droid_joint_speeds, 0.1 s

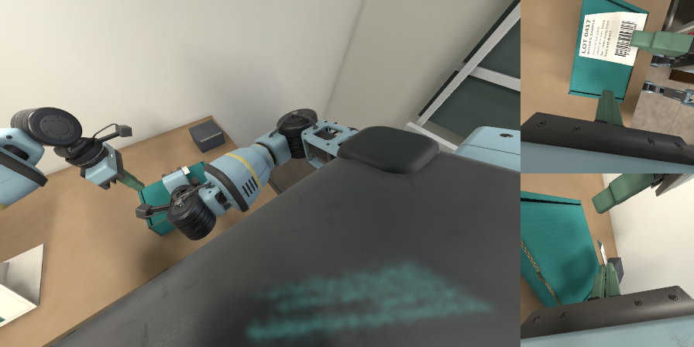R joints 87 17 -99 115 2 -98 9, 504 -20 172, 91 -2 -42, 42 -1 91, 0. L joints 101 22 -86 75 98 -85 -38, 536 77 178, -14 -20 -97, -99 2 14, 0. Torso joints 474. Base. Camera 127 -44 586, 48 -35 -80, -59 -81 0

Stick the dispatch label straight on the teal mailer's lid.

[0.00, 0.01, 0.00, 0.01, 0.00, 0.00, 0.00, 1.00, 0.00, -0.01, 0.00, 0.00, 0.00, 0.00, 0.00, 1.00, 0.000, 0.000, 0.000, 0.00]
